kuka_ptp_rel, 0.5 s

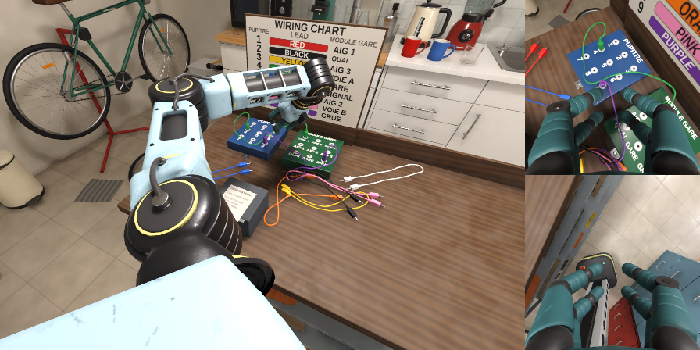R joints 116 72 -100 119 -76 99 -29, 397 -285 195, 0 0 -100, -23 -97 0, 25, tips 19 -20 131, 19 20 131, -19 20 131, -19 -20 131. L joints 103 88 -103 91 -124 96 11, 399 644 134, -7 56 -82, 99 15 2, 25, tips 18 21 131, 19 -21 131, -19 -21 131, -19 20 131. Torso joints 676. Base. Head 66 44. Camera 86 76 531, 29 66 -69, 92 -40 0

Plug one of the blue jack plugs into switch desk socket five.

R: PTP_REL {A1 -0.06, A2 0.02, A3 0.07, A4 0.02, A5 -0.01, A6 0.02, A7 0.01}
R: GRIP(24.5)
L: PTP_REL {A1 3.99, A2 9.03, A3 1.50, A4 -7.01, A5 14.97, A6 5.42, A7 22.27}
L: GRIP(24.7)
